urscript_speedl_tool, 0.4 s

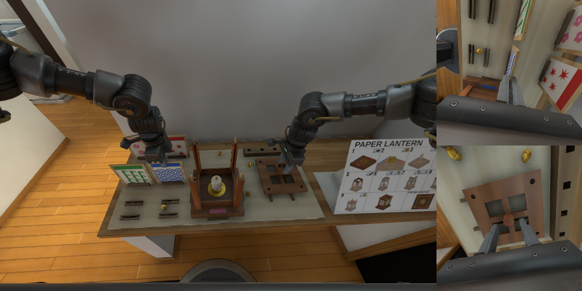R 271 564 392, 0 100 0, -7 0 100, 44. L -205 494 358, 0 100 0, -4 0 100, 4. Base. Head 0 48. Camera 657, 0 74 67, 100 1 0

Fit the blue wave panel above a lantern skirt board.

speedl(in_tool([0.000, 0.000, 0.000, 0.00, 0.00, 0.00]), a=5) # right
rq_move(152) # right
speedl(in_tool([-0.031, -0.013, -0.188, 0.00, 0.00, 0.39]), a=5) # left
rq_move(255) # left
set_base([0.000, 0.000, 0.000])
set_head([0.00, 0.00])
